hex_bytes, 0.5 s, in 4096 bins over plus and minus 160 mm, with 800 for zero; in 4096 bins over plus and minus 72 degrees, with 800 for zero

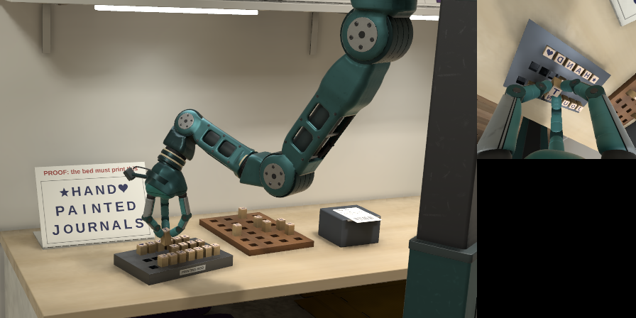R -137 558 1721, 2 99 15, 77 -11 63, 17, tips 0 -17 152, 14 8 152, -15 9 152. Base. Camera 649, 1 22 98, 100 -5 0

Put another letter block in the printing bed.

7F47EE8AA80D818805FB6800800800800800800800800800800800800
